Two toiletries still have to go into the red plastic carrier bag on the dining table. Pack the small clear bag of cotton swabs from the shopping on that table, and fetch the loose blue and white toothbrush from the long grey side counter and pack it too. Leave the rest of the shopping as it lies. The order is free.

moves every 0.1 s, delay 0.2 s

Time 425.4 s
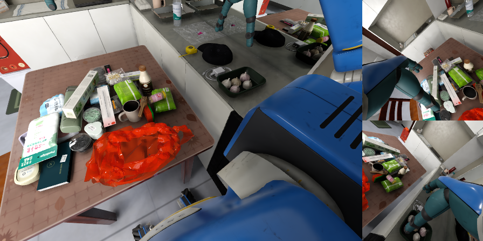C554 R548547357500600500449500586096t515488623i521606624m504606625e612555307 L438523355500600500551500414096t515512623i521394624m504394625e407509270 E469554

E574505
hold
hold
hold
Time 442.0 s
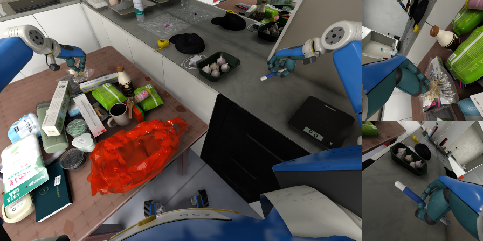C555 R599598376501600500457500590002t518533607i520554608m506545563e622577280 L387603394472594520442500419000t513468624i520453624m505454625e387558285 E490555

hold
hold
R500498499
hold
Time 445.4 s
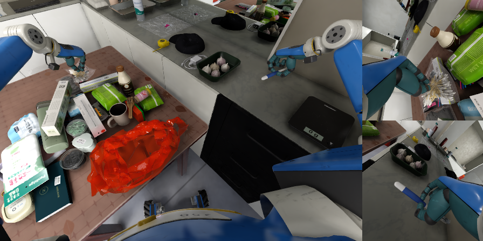C555 R599597376501600500457501590002t518532607i521554608m506545562e622577279 L387602394473594520442500419000t514468624i520453624m505454625e386558284 E490555

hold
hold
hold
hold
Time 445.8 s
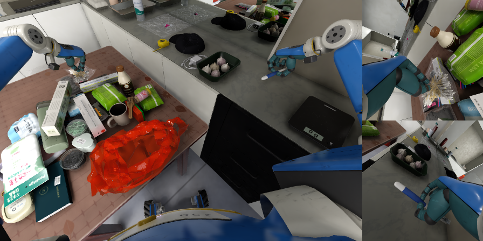C555 R599597376501600500457501590002t518532607i521554608m506545562e622577279 L387602394473594520442500419000t514468624i520453624m505454625e386558284 E490555

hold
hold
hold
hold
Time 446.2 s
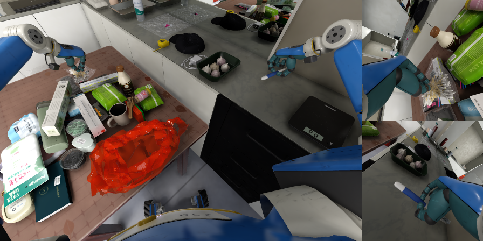C555 R599597376501600500457501590002t518532607i521554608m506545562e622577279 L387602394473594520442500419000t514468624i520453624m505454625e386558284 E490555

R490494496500499500500 L506498491499500499500
R480490493500498500500 L514497483497501497500
R474488490501497500500 L523496473496502495500e485496483
R471487489500497500500 L529496466495503494500
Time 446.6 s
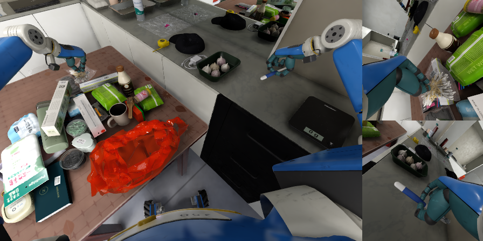C555 R596596376500600500456501590002t518532607i521554608m506545562e622577279 L389602392474595519442500419000t514468624i520453624m505454625e385558283 E490555

R470488489500497500500 L533496462494503493500
R470489490500497500500 L536495462494503493500
R469491489500497500500 L537496461493503493500
R469492489500497501500 L537496460493503493500
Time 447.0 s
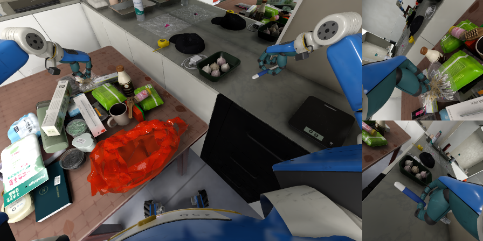C555 R584592372501600500452500588002t518532607i521554608m506545562e621577281 L402601378482598513438499421000t514468624i520453624m505454625e379556275 E490555

R469493489500497501500 L536495460493503492500
R468494489500496500500 L536495460494503492500e492495486
R468495489500496500500 L537496461494503493500
R468496489500497501500 L537497461493503493500
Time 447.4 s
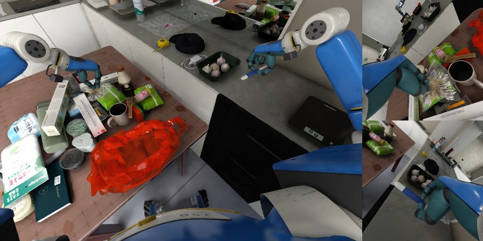C555 R569589367501600500448500585002t518532607i521554608m506545562e620577284 L420600359494600503435498424000t514468624i520453624m505454625e373554265 E490555

R469498490500497501500 L537498461493503492500
R469499490500497500500t501503497i500491494 L536498461494503492500
R468499489500497500500 L536499460494503493500
R468499489500497500500 L536500460493503493500
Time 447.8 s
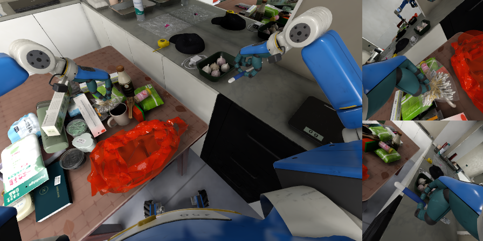C555 R558589364500600500444500583002t518532607i521554608m506545562e617578286 L434599345503600495432498427000t514468624i520453624m505454625e371554262 E490555

R468501489500497501500 L536501460493504492500
R469501489500497501500 L535502461493504492500
R469501489500496500500 L534508462493503492500e500507497
R468500489500496500500 L531516465493503493500e501510499
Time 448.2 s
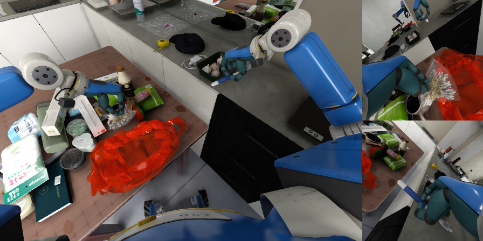C555 R544589360500600500441500580002t519532607i519554608m506545562e613580291 L450600327513598485428499431000t514468624i520453624m505454625e370555258 E490555

R468500489500497500500 L523527473495502495500
R468501489500497501500 L515535483
R469501490501497501500 L508540492
R470501490500497500500 L502541497
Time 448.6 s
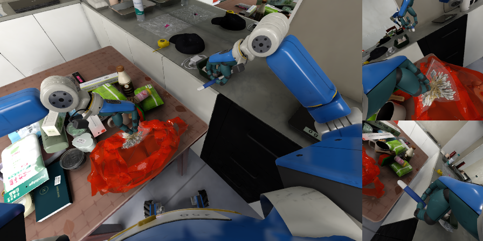C555 R530590355500600500437500577002t519532607i519554608m506545562e608581297 L461609314520595477426499433000t514468624i520453624m505454625e370559257 E490555

R475500491500498500500 L500537499501500500500
R482499493500498500500 L499529500502500501500
R490499496 L499522500505500504500
L500518500507500507500
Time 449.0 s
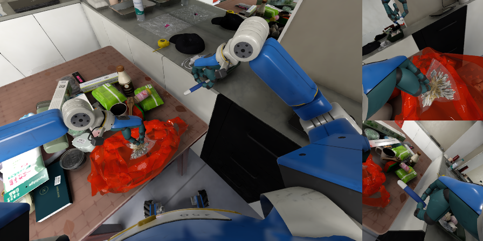C555 R519591352500600500434500575002t519532607i519554608m506545562e601583302 L463626313520595477426500433000t515468624i520453624m505454625e372569256 E490555

L501512500507500506500
L500507500505500504500
Rt499503498
L500501499501500501500
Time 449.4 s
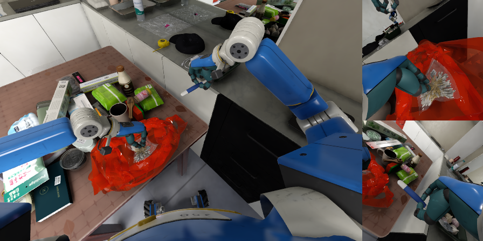C555 R517591351500600500433500574002t519532607i519554608m506545562e599583304 L462633314513598486426500433000t515468624i520453624m505454625e373573256 E490555

hold
hold
hold
hold
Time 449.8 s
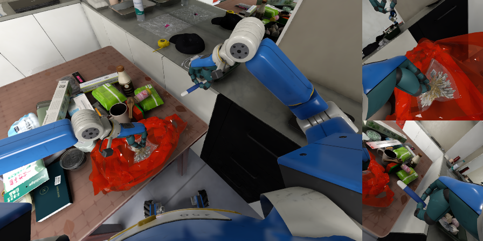C555 R517591351500600500433500574002t519532608i519554608m506545562e599583304 L462634314512598487426500433000t515468624i520453624m505455625e373574255 E490555

hold
R501499499
Rt498503497
hold
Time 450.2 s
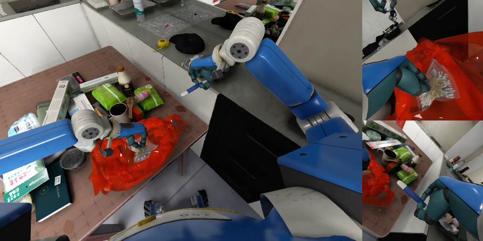C555 R517591351500600500433500574002t519532608i519554608m506545562e600583304 L462634314512598487426500433000t515468624i520453624m505455625e373574255 E490555

hold
hold
hold
hold
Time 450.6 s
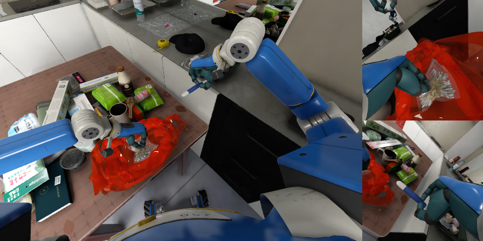C555 R517591351500600500433500574002t518532607i519554608m506545562e600583304 L462634314512598487426500433000t515468624i520453624m505455625e373573255 E490555

hold
hold
hold
hold
